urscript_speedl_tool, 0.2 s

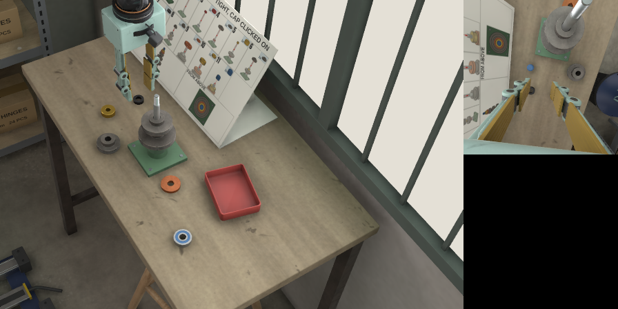R -139 1260 1214, 1 100 1, -80 1 -60, 51. Camera 1379, 6 78 62, 100 -7 0

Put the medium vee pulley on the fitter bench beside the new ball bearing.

speedl(in_tool([0.165, 0.060, -0.127, 0.00, 0.00, 0.00]), a=5)
rq_move(181)
